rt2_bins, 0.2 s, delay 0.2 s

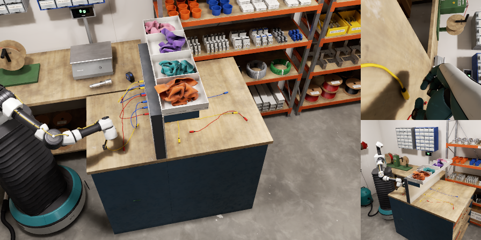R 422 -479 39, 71 18 -68, -18 98 7, 8, tips 17 30 107, 18 64 108, 6 44 74, -10 40 66, -21 39 60. Base. Camera -464 -1761 1691, 53 42 -73, 60 -80 -3

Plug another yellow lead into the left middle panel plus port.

0 128 128 117 128 128 128 233 128 128 128 128 128 128 128 128 128 128 128 128 128 128 128 128 128 128
